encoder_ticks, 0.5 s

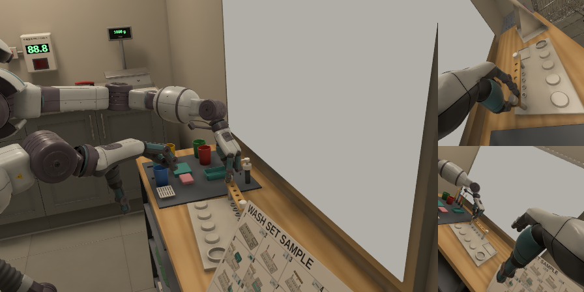R joints 117 102 -83 132 99 -30 -4, 568 -373 349, 39 25 -88, 75 46 47, 119, tips 21 -14 152, 30 130 154, 6 130 155. L joints 104 39 -82 80 98 -54 -32, 847 107 116, 2 -1 -100, -41 91 -1, 0, tips 3 -44 153, 41 -72 155, 9 -55 87. Torso joints 436. Base. Camera 613 -1239 762, 14 92 -36, 98 -17 -5
3378,3213,1104,3547,3173,1706,1999,119,21,-14,152,30,130,154,6,130,155,3232,2489,1115,2958,3164,1435,1688,0,3,-44,153,41,-72,155,9,-55,87,436,0,0,2048

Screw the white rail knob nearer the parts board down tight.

3378,3212,1104,3547,3173,1706,1999,119,21,-14,152,30,130,154,6,130,155,3232,2489,1115,2957,3164,1434,1687,12,21,-37,152,24,-78,154,9,-55,87,436,0,0,2048
